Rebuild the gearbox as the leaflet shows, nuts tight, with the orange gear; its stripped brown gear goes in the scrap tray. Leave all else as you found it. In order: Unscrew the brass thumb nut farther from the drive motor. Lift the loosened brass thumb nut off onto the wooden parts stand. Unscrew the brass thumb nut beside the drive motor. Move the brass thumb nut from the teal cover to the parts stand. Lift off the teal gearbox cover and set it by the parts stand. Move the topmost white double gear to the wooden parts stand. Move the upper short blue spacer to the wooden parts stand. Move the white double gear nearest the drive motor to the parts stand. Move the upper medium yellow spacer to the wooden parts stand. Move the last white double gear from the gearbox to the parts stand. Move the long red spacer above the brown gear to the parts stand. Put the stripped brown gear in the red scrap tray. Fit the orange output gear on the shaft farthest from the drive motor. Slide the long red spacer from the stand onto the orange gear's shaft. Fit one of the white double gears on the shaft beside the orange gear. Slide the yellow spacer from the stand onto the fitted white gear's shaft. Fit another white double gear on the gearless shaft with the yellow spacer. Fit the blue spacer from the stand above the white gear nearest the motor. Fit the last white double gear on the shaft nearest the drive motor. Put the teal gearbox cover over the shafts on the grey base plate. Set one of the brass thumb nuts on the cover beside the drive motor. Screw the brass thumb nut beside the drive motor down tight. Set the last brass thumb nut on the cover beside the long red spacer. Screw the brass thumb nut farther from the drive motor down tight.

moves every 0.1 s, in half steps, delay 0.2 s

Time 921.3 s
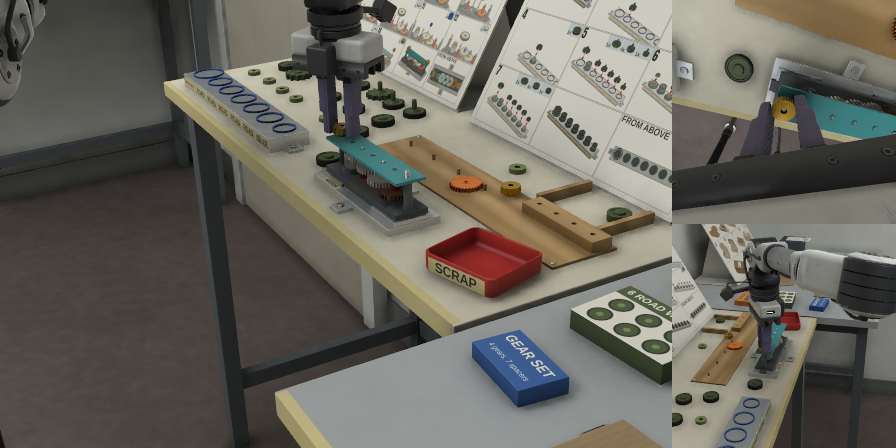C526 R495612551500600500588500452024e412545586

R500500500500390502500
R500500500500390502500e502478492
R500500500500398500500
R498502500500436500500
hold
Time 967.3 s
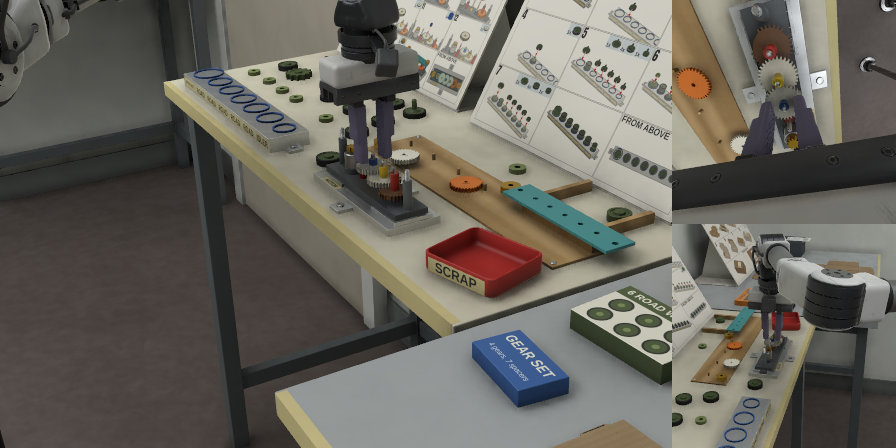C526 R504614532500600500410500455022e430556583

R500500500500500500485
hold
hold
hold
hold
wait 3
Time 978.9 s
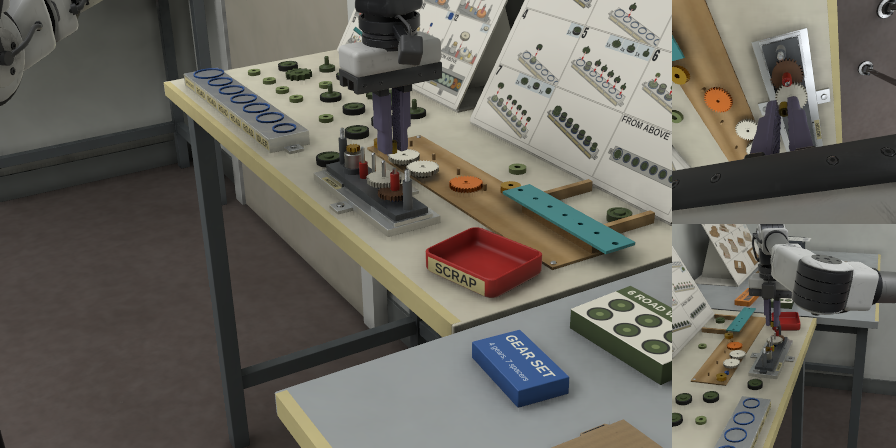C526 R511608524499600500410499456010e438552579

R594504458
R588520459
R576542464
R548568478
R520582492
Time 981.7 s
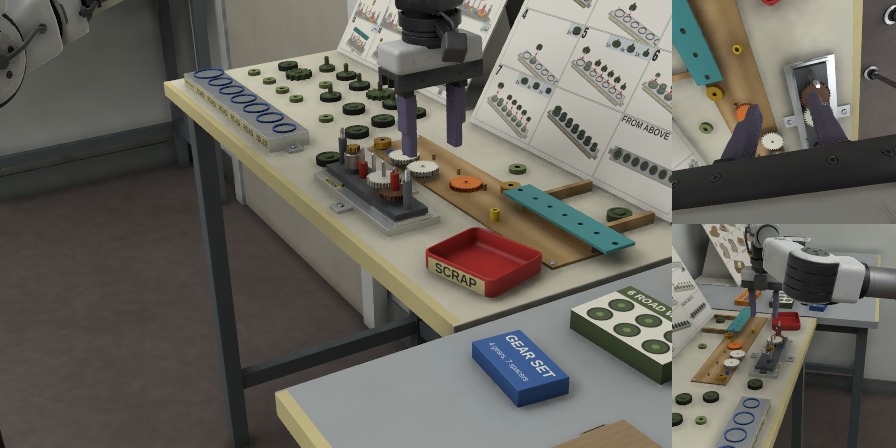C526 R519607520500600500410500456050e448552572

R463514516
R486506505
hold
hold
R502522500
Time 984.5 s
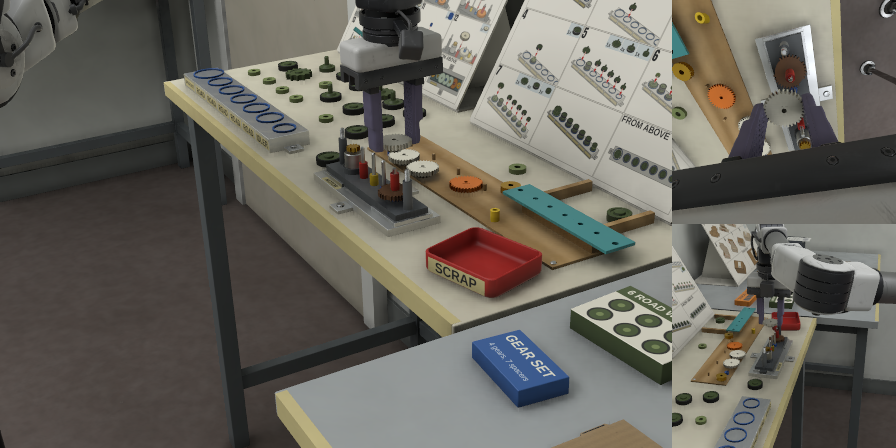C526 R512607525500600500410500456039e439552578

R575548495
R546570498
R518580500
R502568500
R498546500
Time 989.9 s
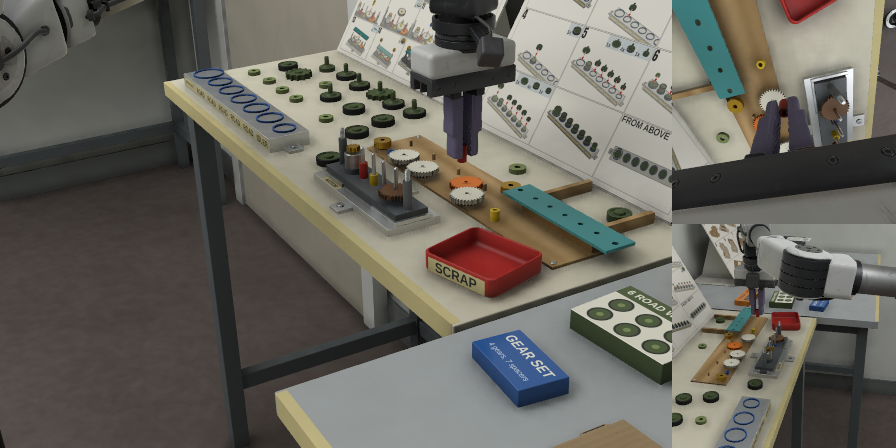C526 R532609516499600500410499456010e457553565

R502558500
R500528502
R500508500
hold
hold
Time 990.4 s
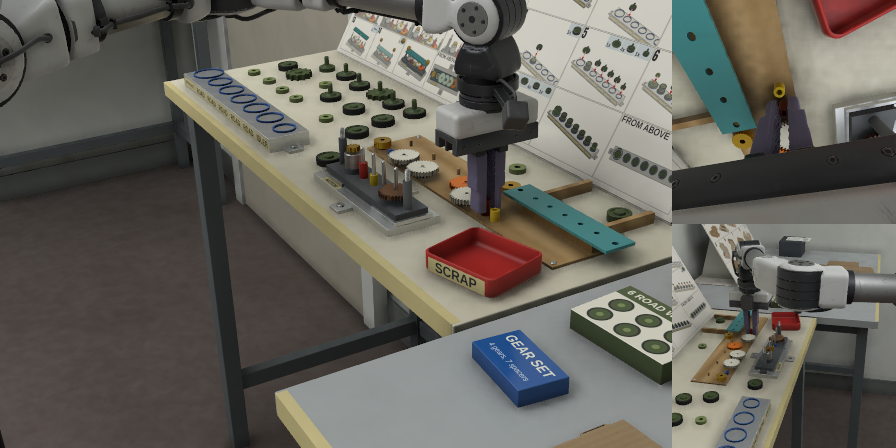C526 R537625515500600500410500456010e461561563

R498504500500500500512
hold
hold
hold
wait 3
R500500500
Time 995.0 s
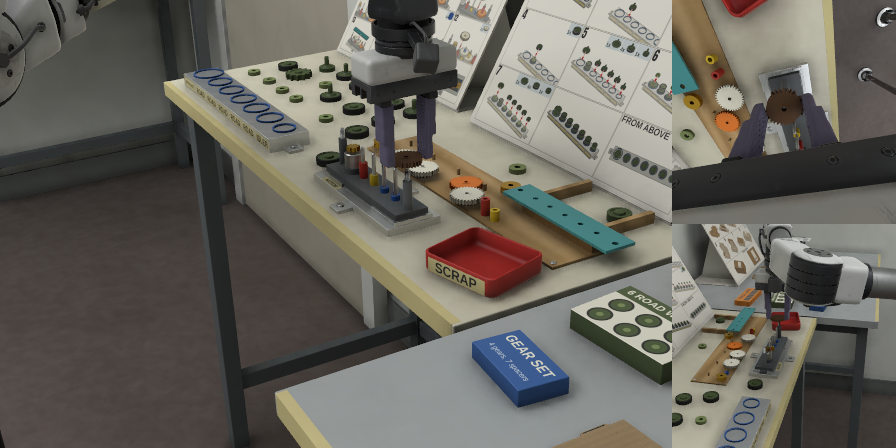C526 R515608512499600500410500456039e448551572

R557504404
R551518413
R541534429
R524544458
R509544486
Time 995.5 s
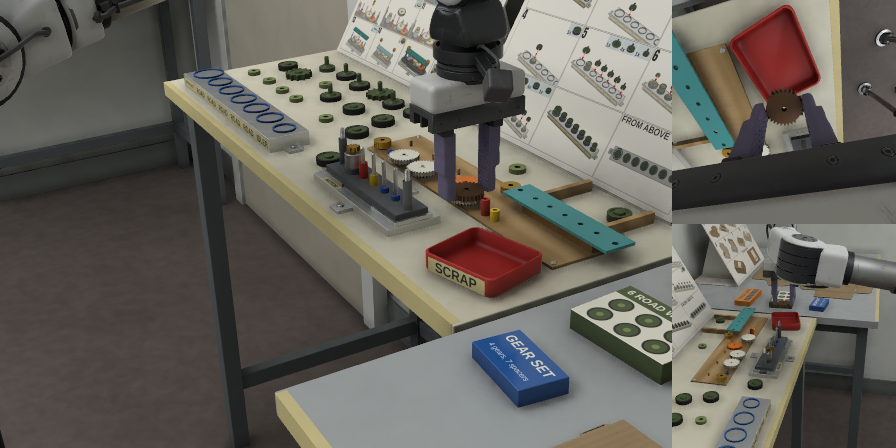C526 R530610485499600500410499456039e470553550

R500528500
hold
hold
hold
R500506500500486500500
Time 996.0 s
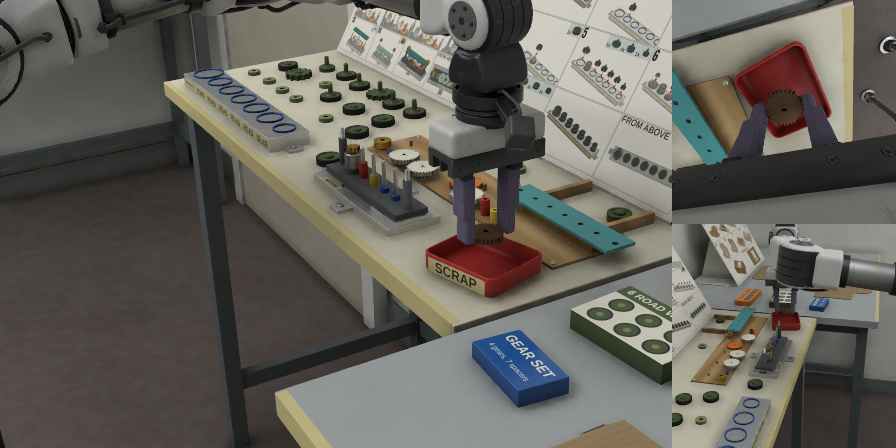C526 R532617482500600500410500456039e472556549

R498512500500474500500
R499516498500470500500
R499516498500472500500
R498520500500478500500
R498524500500486500500e499520504
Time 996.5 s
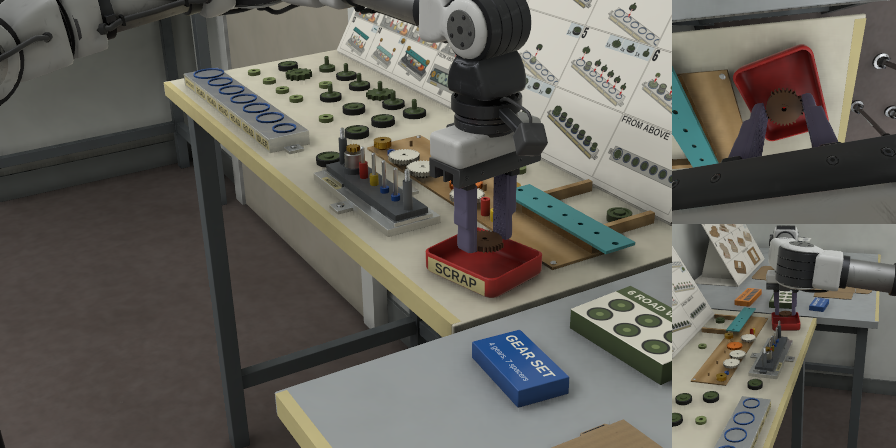C526 R532620482500600500420500441039e472556549

R500530500e502522500
R500530500
R500520500
hold
hold
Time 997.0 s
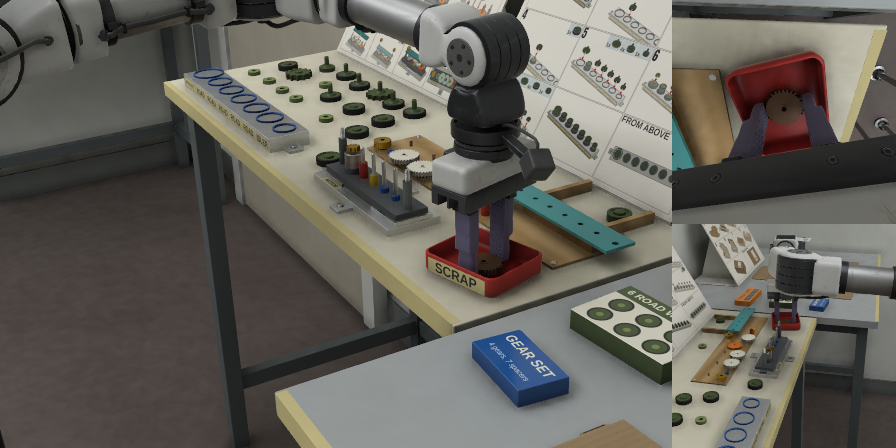C526 R532626482500600500425500434039e472560549

R500502500500500500510
R500502500500500500509
hold
hold
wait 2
R500486500
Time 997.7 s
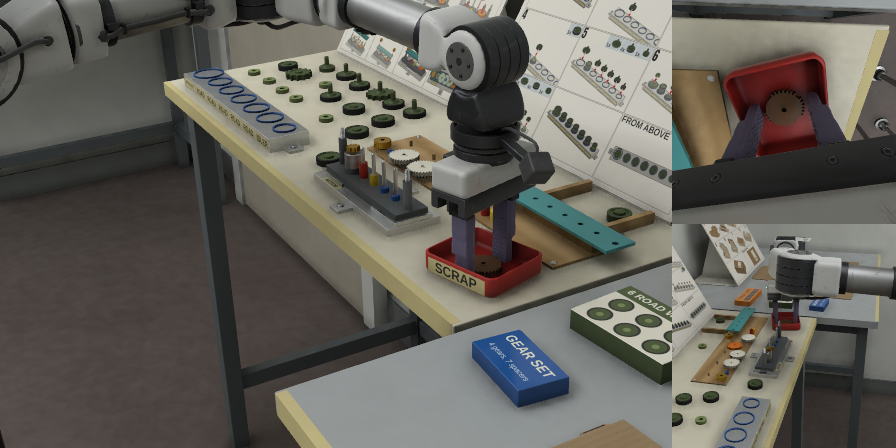C526 R532627482500600500425500434048e472561549

R501460502
R500450527500502500500
R501462568500508500500
R501480601500514500500
R503492612500516500500
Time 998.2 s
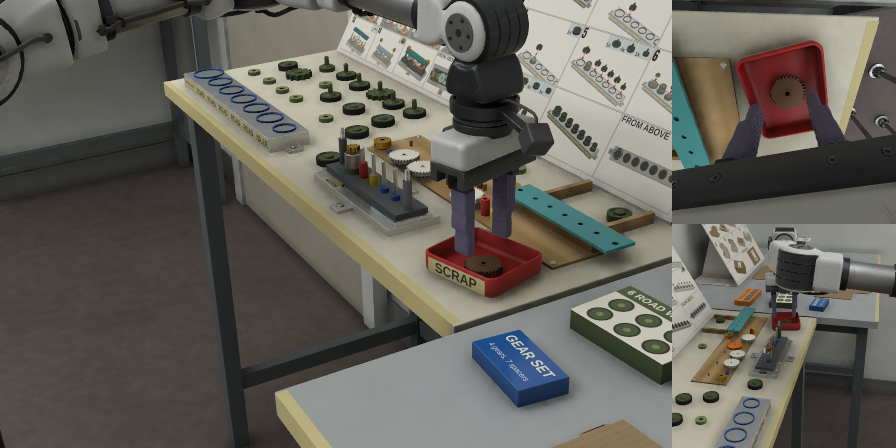C526 R532619485500600500424500435048e471557550

R502498613500516500500
R502500613500516500500
R502502613500514500500
R503502612500514500500
R501506601500514500500
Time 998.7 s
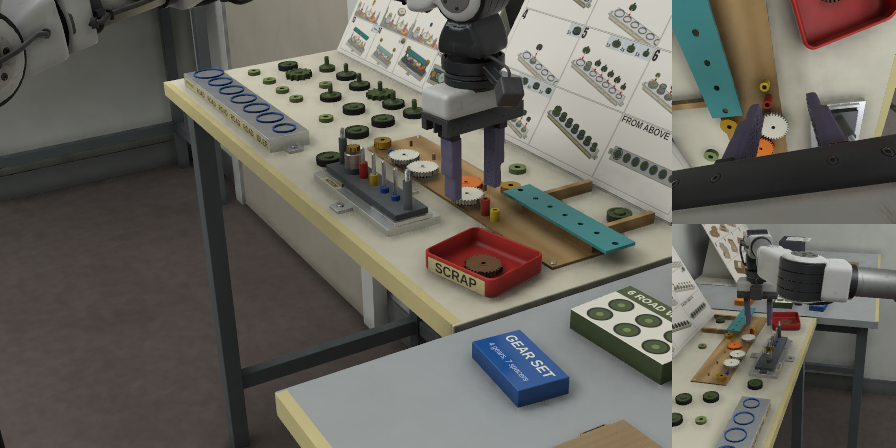C526 R533618515500600500415500447048e459556564

R501512584500512500500
R501514556502508500500
R500508525
hold
R500500500
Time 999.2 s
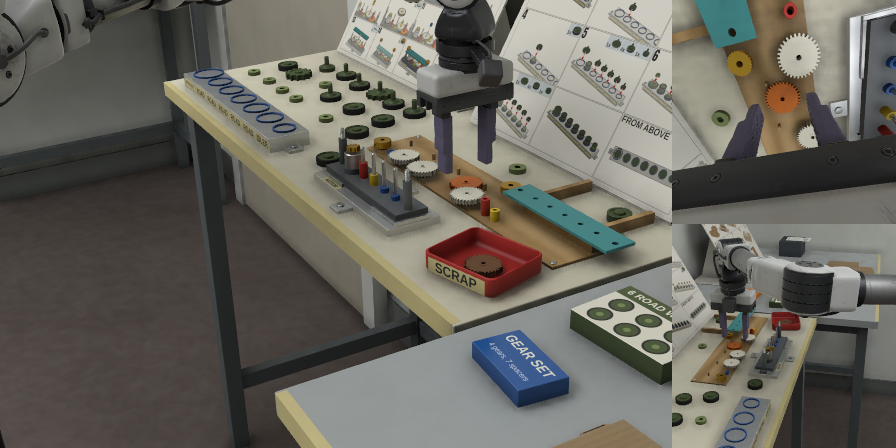C526 R533620537500600500411500455048e450558572

hold
R502508500500504500500
R502520499500512500500
R502528499500514500500
R502528499
R500522500
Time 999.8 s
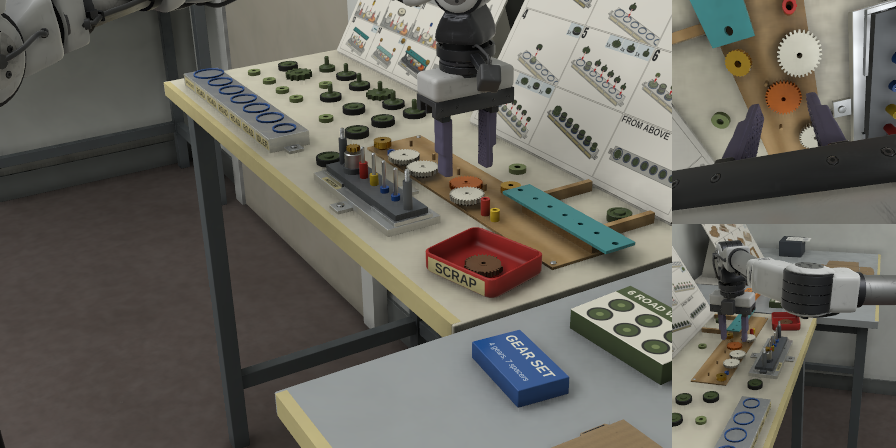C526 R533622537500600500409500459048e450559572

hold
hold
hold
R500500500500500500485
hold
hold
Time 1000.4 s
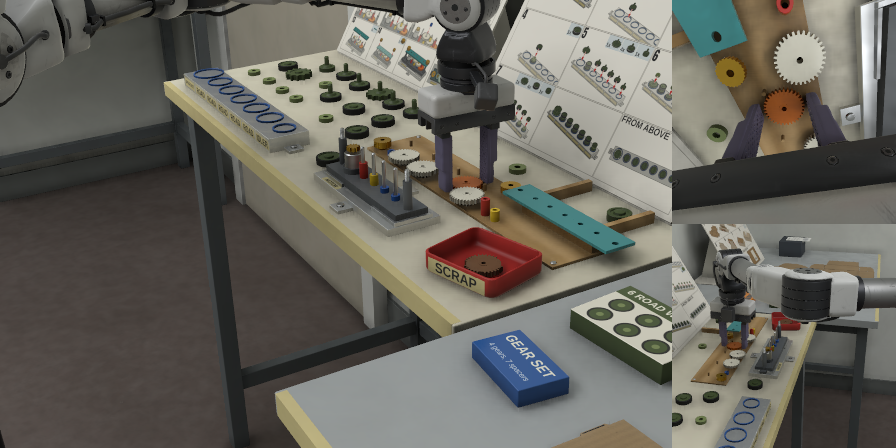C526 R533626537500600500408500462048e451561572

hold
hold
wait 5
R500474500
R500446498
R495420497500498500500
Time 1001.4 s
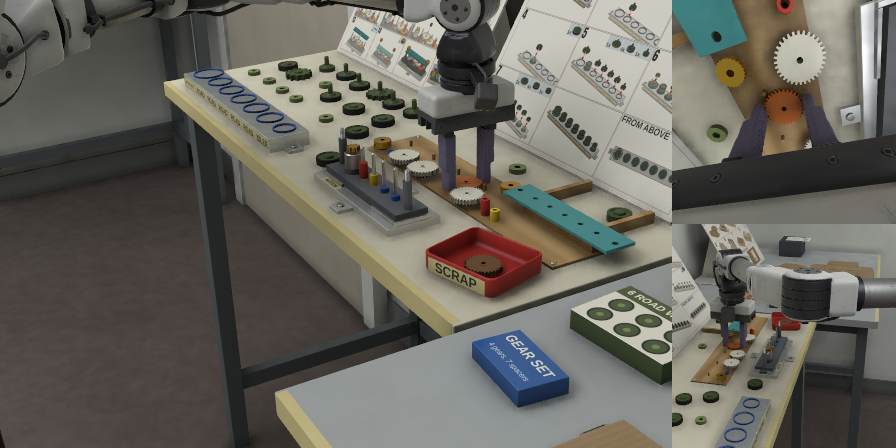C526 R533626537500600500408500462039e451561572

R486408491500496500500
R460416478500494500500e475462511
R439434463500494500500
R421464453500494500500
R413490449500494502500
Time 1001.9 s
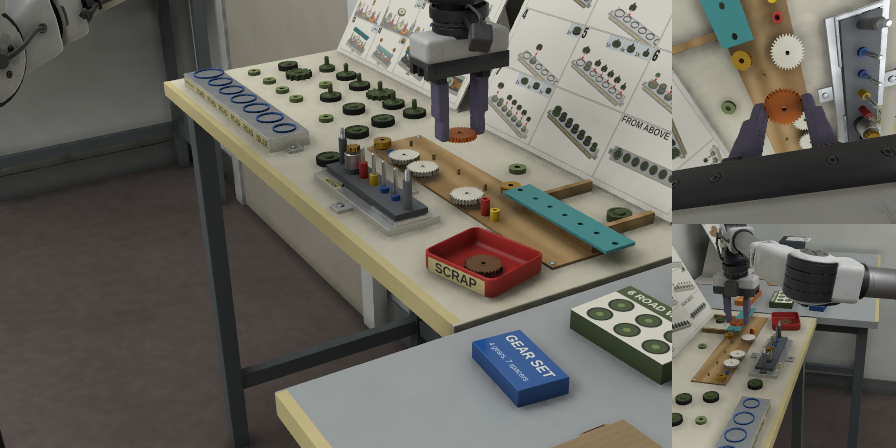C526 R530607534500600500409500459039e448552573

R424506456
R444512466498498501500
R470510481
R489504493
hold
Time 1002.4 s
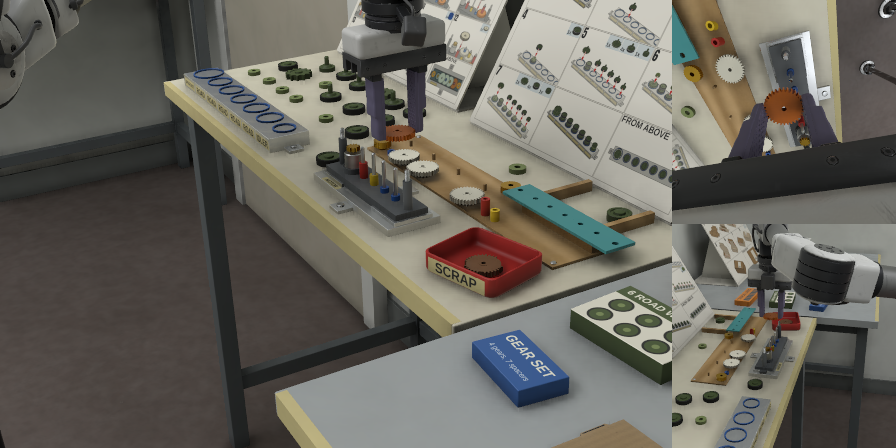C526 R510603523501600500410501456039e438548578

hold
R506510491
R510520484
R508528485502498500500
R504530493
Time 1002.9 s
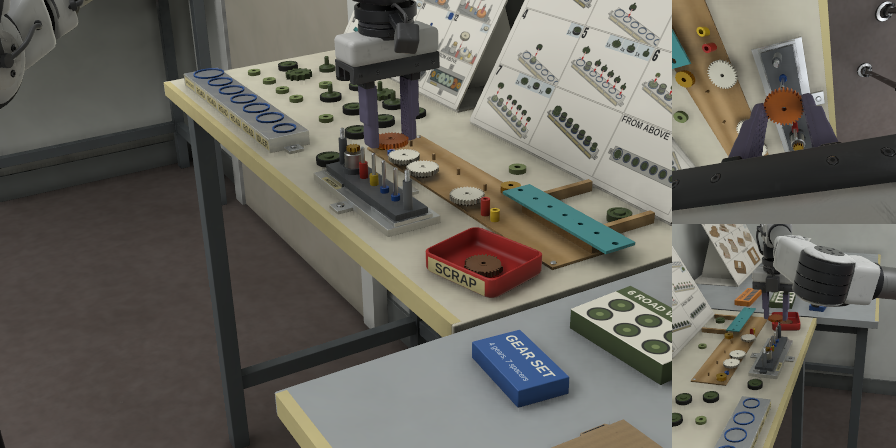C526 R510605521500600499410500456039e438549578

R501528496
R500524498
R500526500
R500530500
R498532500
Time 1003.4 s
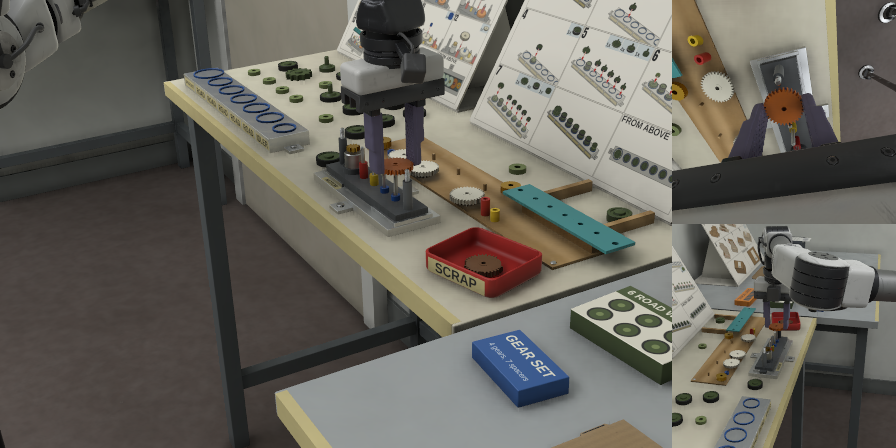C526 R511612519500600500411500455039e441552577

R498530500
R500522500
R500514500
R500508500
hold
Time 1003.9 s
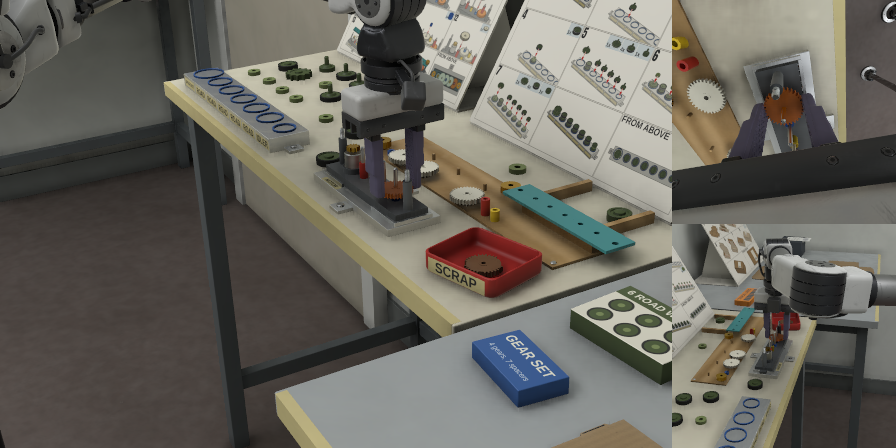C526 R510620519500600500411500455039e441555577

hold
R500500500500500500511
hold
hold
hold
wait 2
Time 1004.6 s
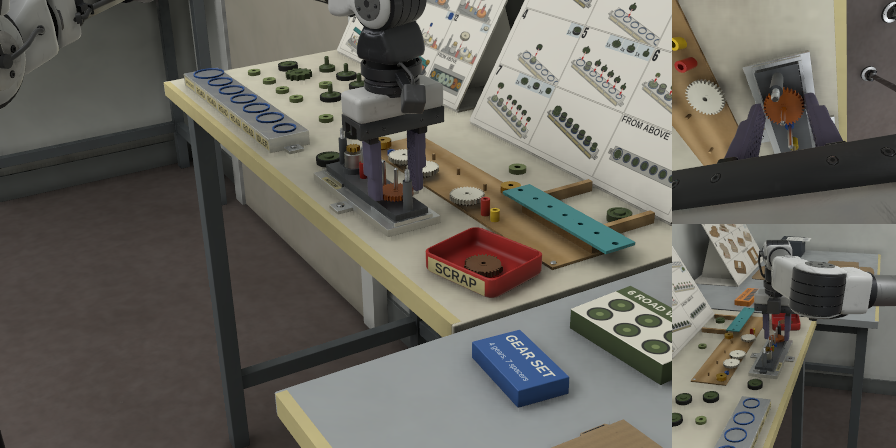C526 R510620519500600500411500455050e441556577

R500488500
R500466500
R511446498500500500472
R530436497
R555448492
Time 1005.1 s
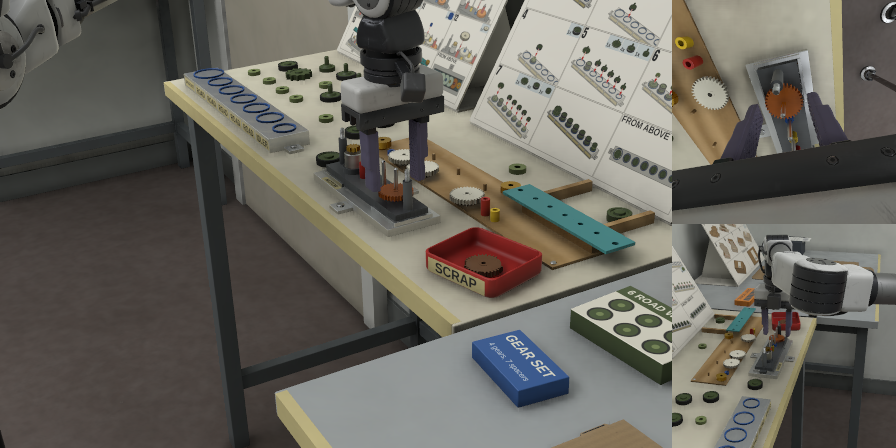C526 R511616519500600500411500455050e441554577

R580474490
R593502487
R593526487
R572544490
R543554494
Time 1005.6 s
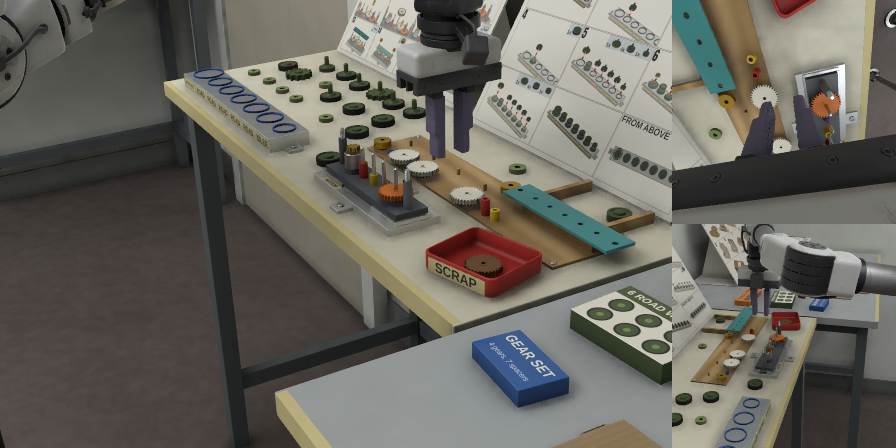C526 R529608516500600500411500455022e452550569

R519546498
R506524499
hold
hold
hold
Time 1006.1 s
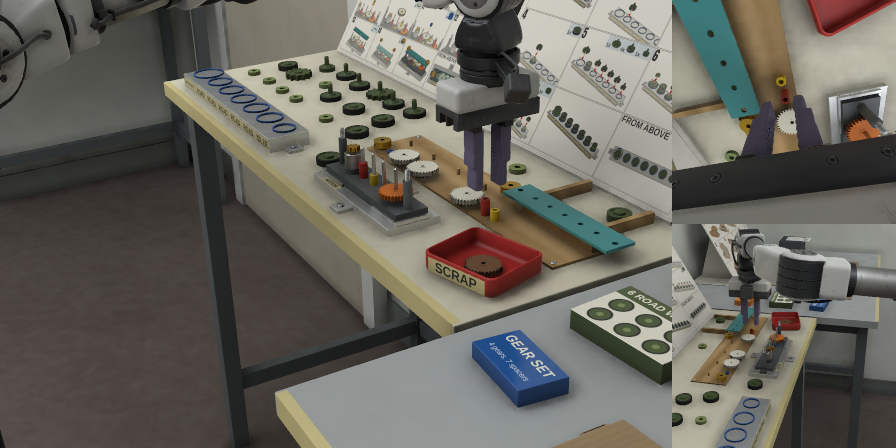C526 R537617515500600500411500455022e460556563

R500516500
R498530500
R498536500
R500530500
R500520500
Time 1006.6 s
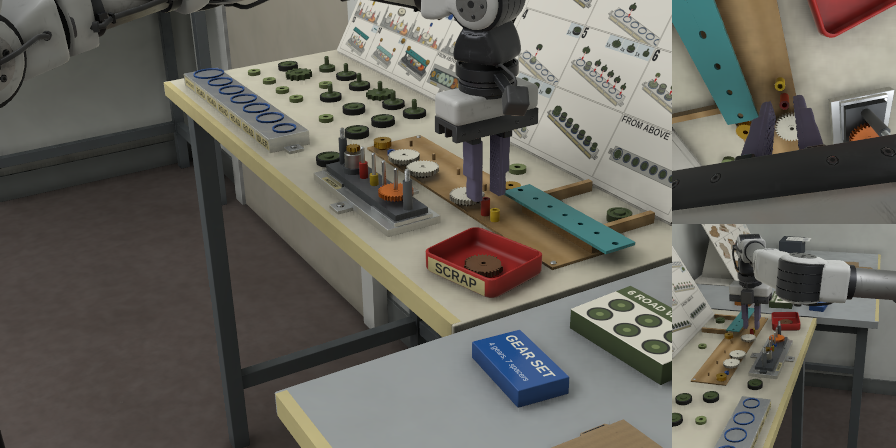C526 R537622515500600500411500455022e460558563

hold
R500500500498502500500
R500498500498502500485
R500500500500500500500
hold
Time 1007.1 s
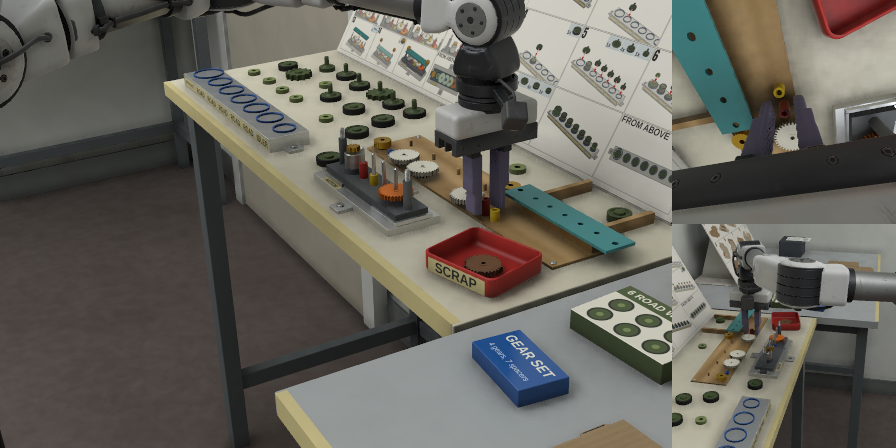C526 R537625515500600500410500456022e460560563

hold
hold
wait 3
R500478500
R500452502
R493426503
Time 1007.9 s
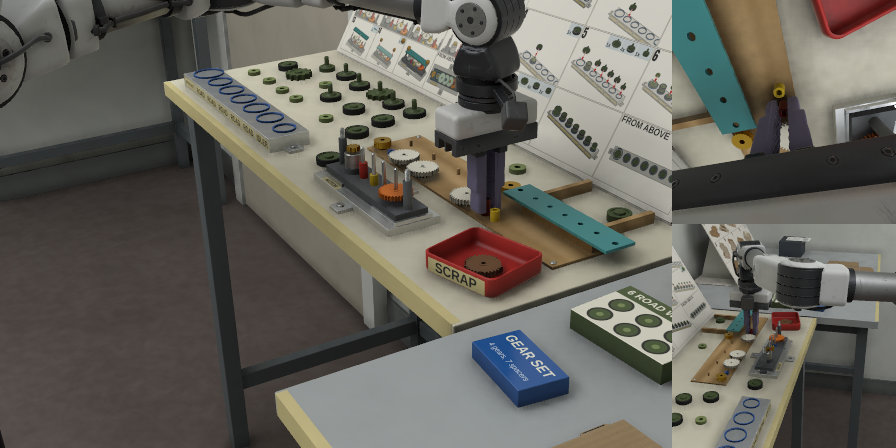C526 R537625515500600500410500455010e460560563

R481416504
R455424506
R432444509
R413470513e438488547
R407492513
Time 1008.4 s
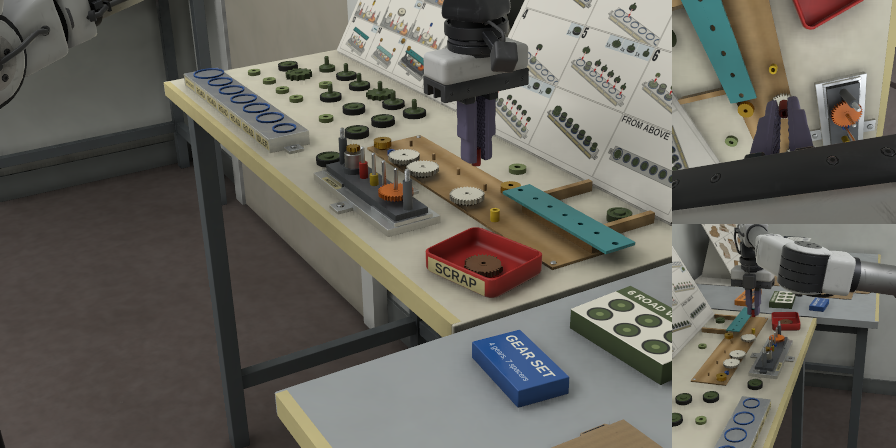C526 R532607516501600500410501455010e456551566

R421508512
R440512509
R469510503
R490504500
hold
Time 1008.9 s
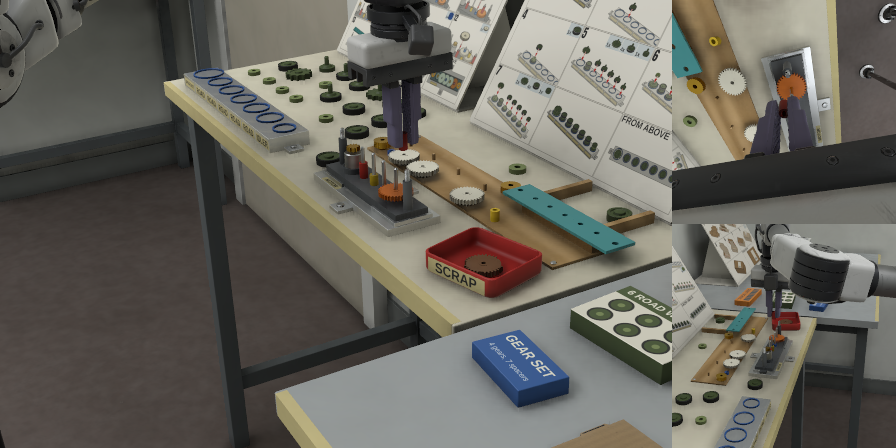C526 R512605519501600500410501455010e441549576

hold
R500514500
R502528499
R502528499
R502522499
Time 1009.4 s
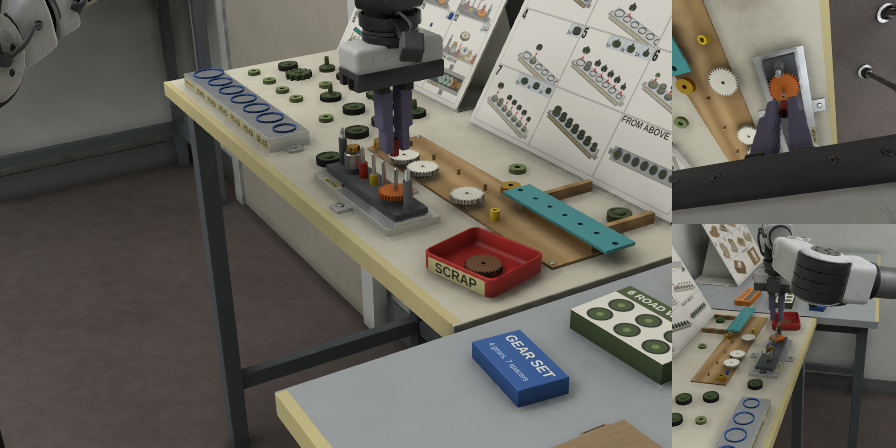C526 R510607519500600500411500455010e441549577

R498528500
R498534501
R497532503
R498524501
R500512500
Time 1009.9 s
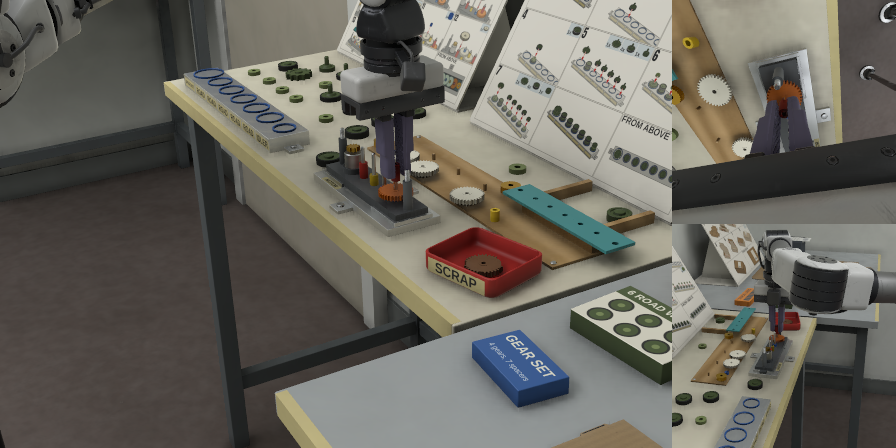C526 R510616519500600500410500455010e441554577

hold
hold
hold
R500502500500500500512
hold
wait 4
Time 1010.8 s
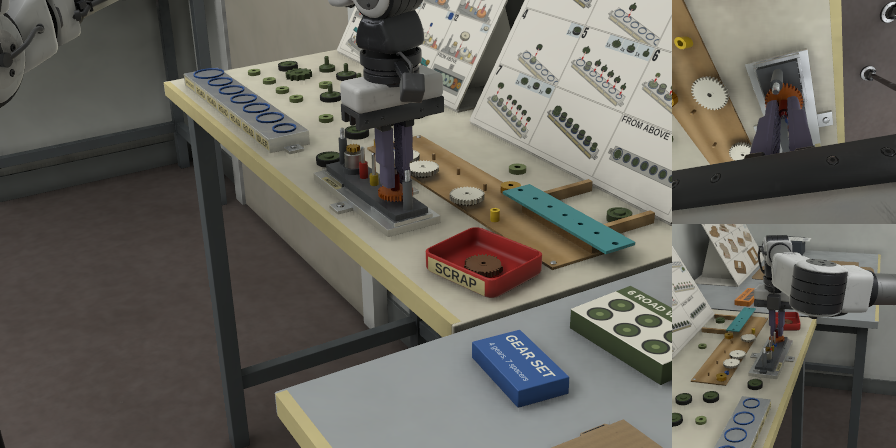C526 R510617519500600500410500455010e441555577

hold
hold
R500484500
R500458500
R521446505500500500528
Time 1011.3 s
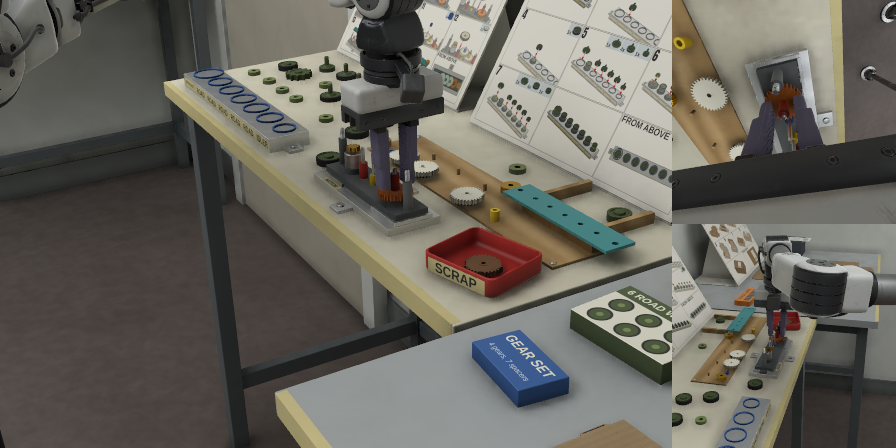C526 R510617519500600500410500455022e441555577

R561454512
R588482518
R596518520
R578546516
R545564508
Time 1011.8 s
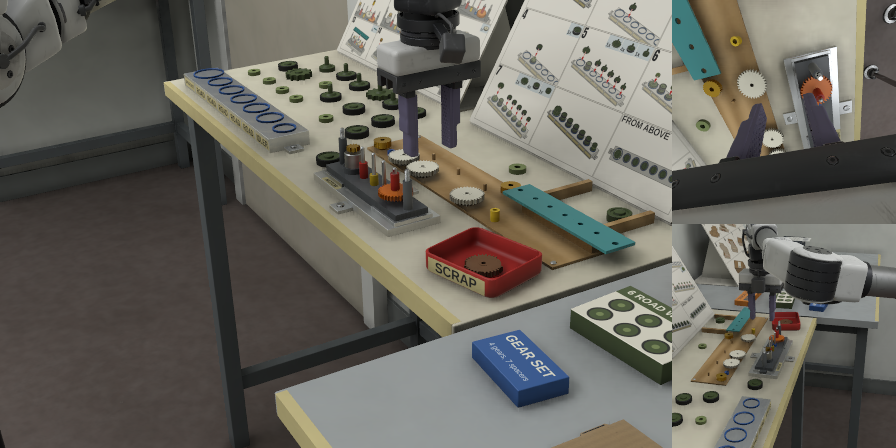C526 R524608522500600500410500455049e447551573

R519554505
R505528503
hold
hold
hold
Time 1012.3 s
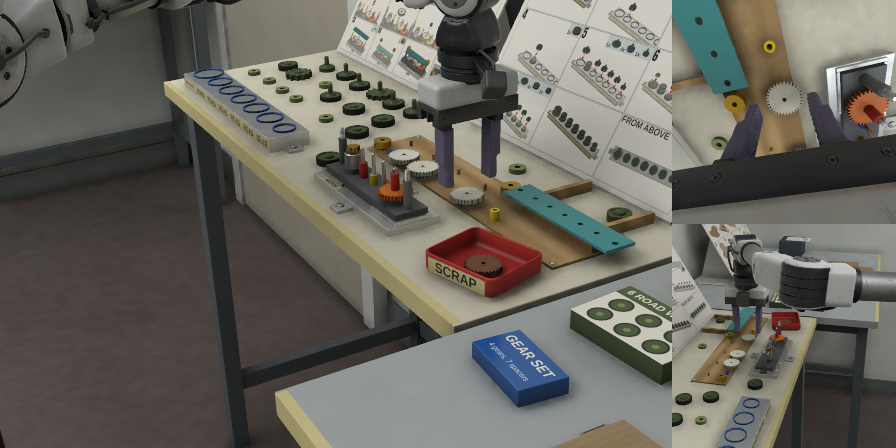C526 R532619524500600500410500455050e454557569

R498514500
R499526498
R500530498
R500526500
R500516500
hold
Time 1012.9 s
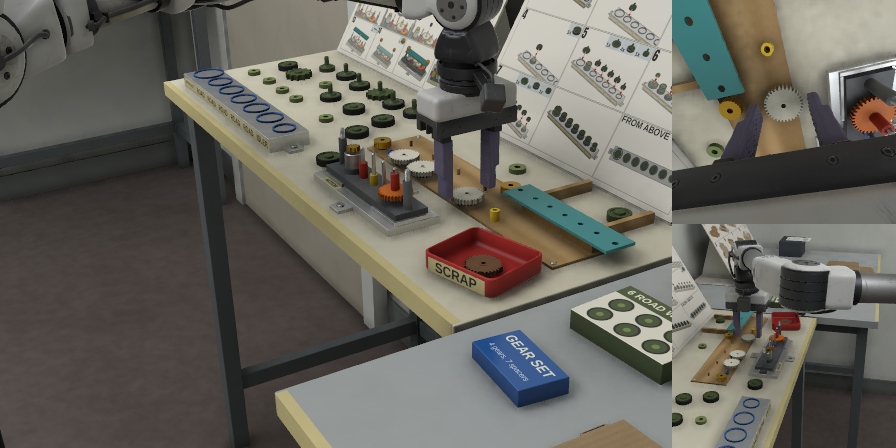C526 R532623524500600500410500455050e454559569

R500500500
R500500500500500500483
hold
hold
hold
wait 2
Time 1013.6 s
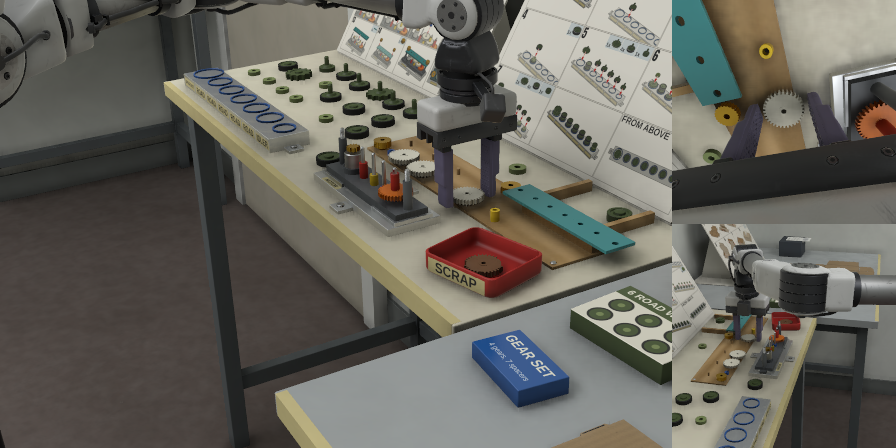C526 R532625524500600500410500455050e454560569

hold
hold
R500476500
R500450502
R493422503
R485410503
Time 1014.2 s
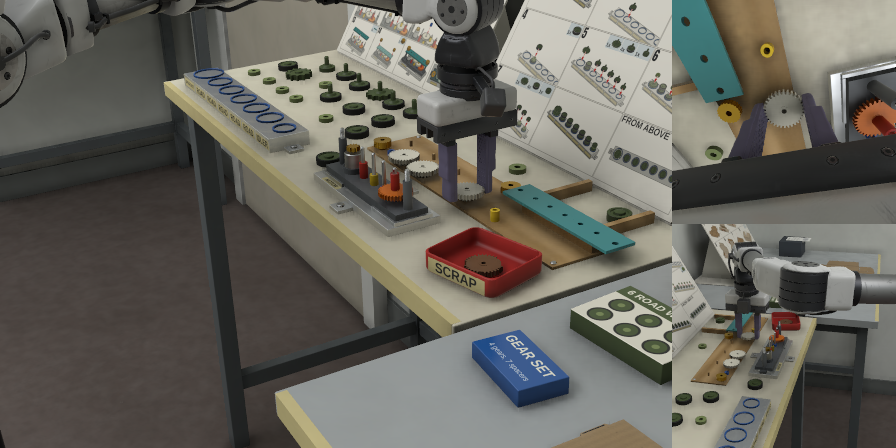C526 R532622524500600500410500455039e454559569

R462414505
R436432510
R414462515
R406488515
R417506511e436508536
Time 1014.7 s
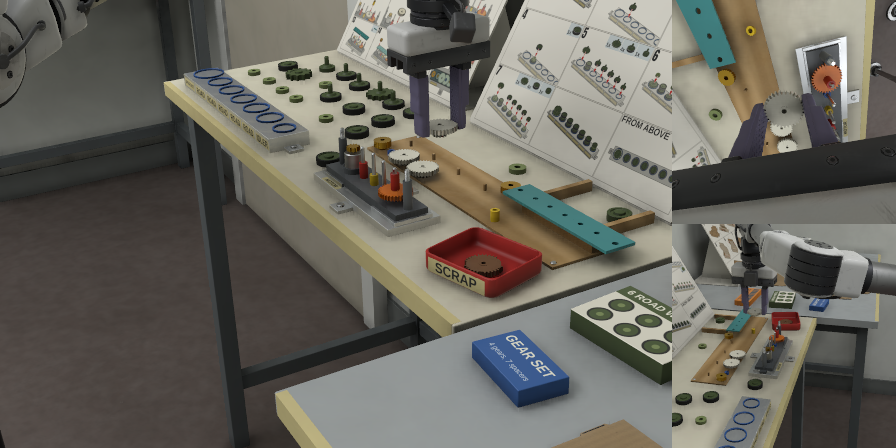C526 R522602525501600500410501455039e447548572

R439512508e453512526
R466510504
hold
hold
hold
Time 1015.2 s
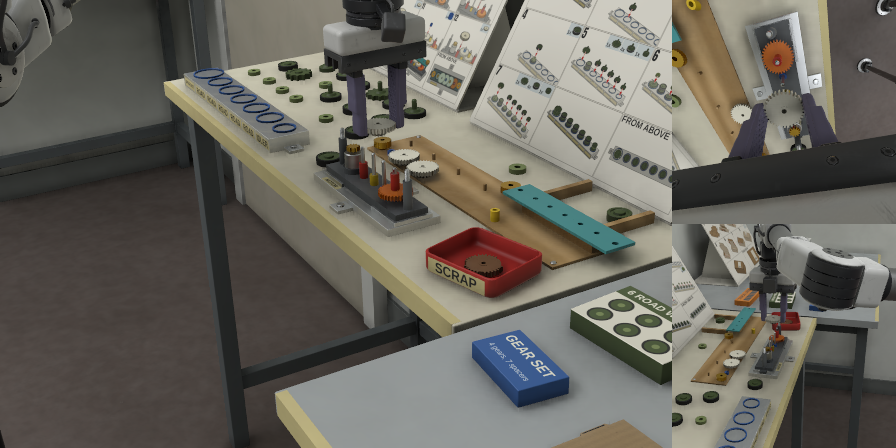C526 R506603528500600500410500455039e433548581

R500500500
R500502498
R504510493
R507518487
R507526489
R504532493
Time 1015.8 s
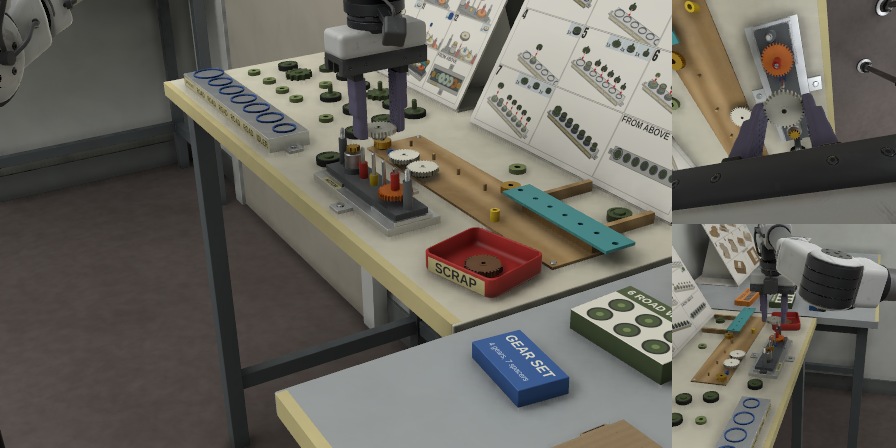C526 R507604527500600500410500455039e433549580

R501528496
R500524498
R500528500
R500536502
R500534502
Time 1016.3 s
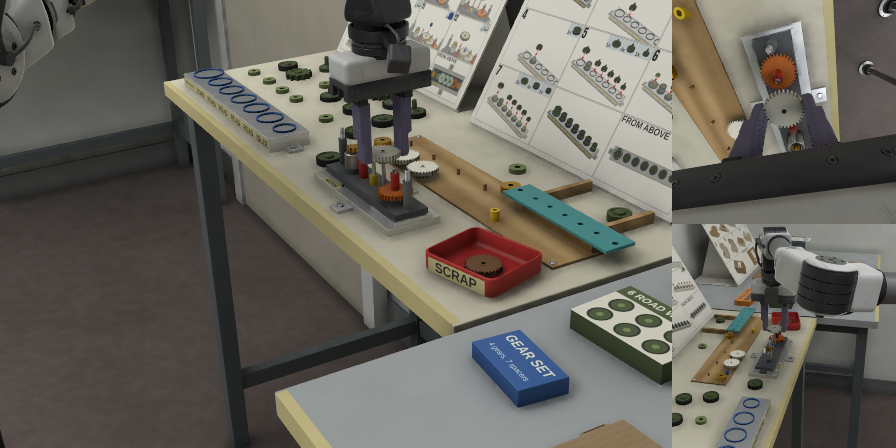C526 R507612525500600500410500455039e435552580

R500526500
R500518498
R500514498
hold
R500502500
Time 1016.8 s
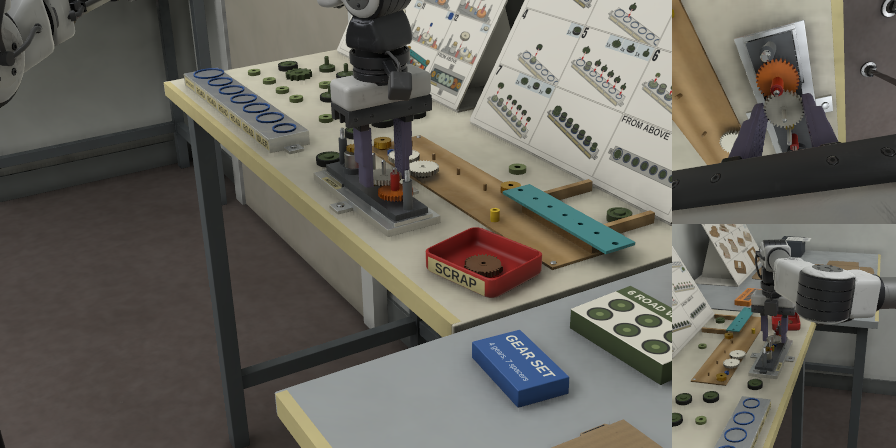C526 R507619525500600500410500455039e436556580

hold
hold
R500502500500500500511
hold
hold
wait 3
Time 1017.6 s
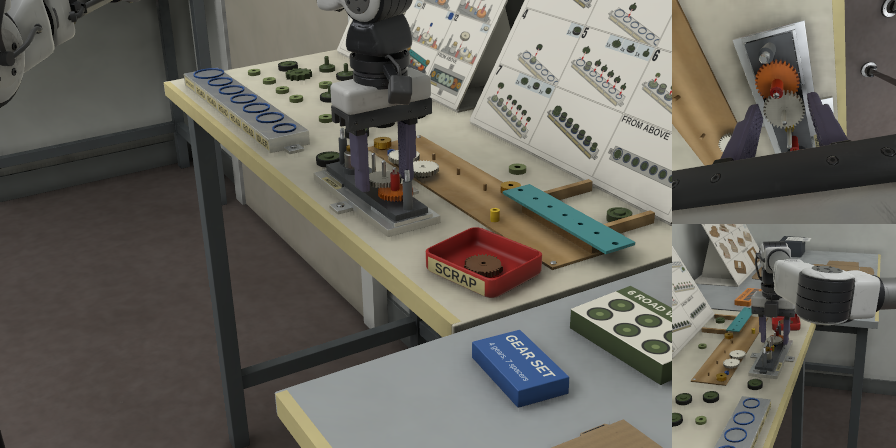C526 R507620525500600500410500455050e436556580

R500488500
R500468500
R509450496500500500472
R527440488
R553450477
R573474468
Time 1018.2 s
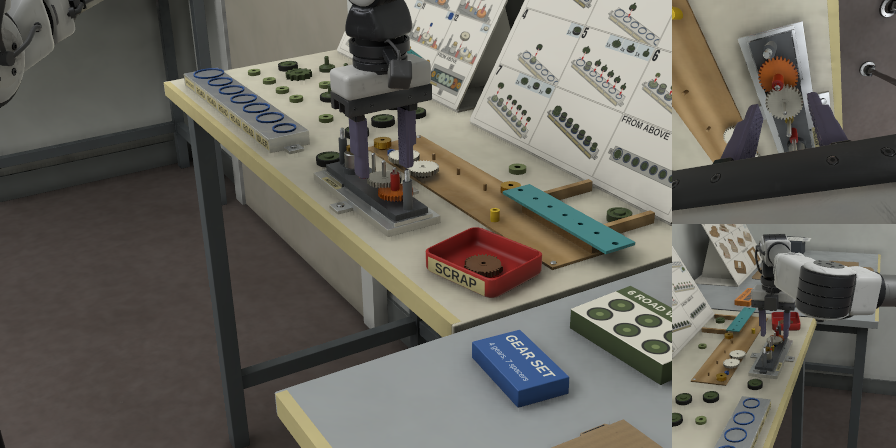C526 R508614525500600500410500455050e436553580

R585494462
R589502461
R585514462
R576538466
R555554476
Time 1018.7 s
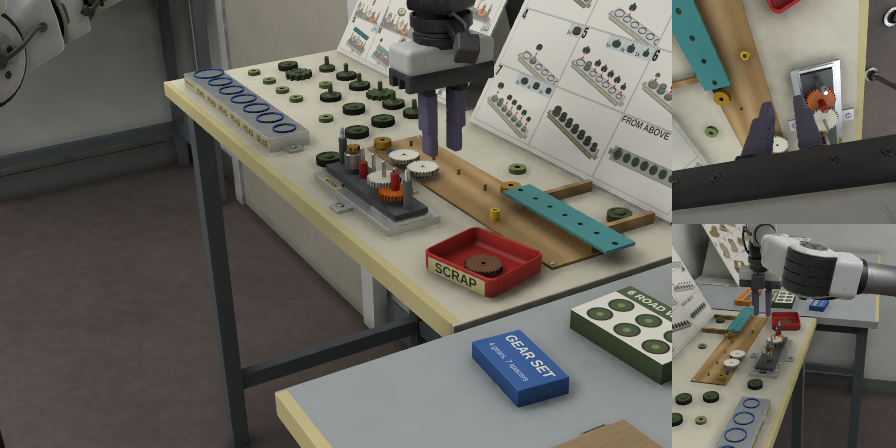C526 R527607517500600500410499455022e453550569

R530560486
R512546494
R504524499
hold
hold
